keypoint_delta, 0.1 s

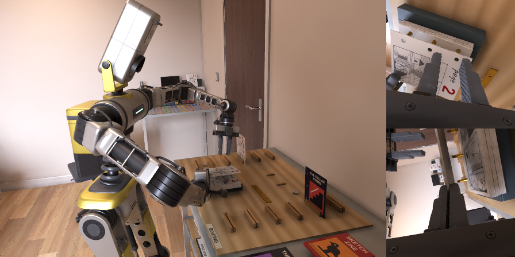R 31 501 1039, 23 14 96, 3 99 -15, 1. L 115 459 1195, -14 94 -30, 96 20 20, 26. Base. Camera 604, -1 27 96, 100 5 0

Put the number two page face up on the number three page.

R500502500500503498500495500 L503498503499500501499500501 B500500500
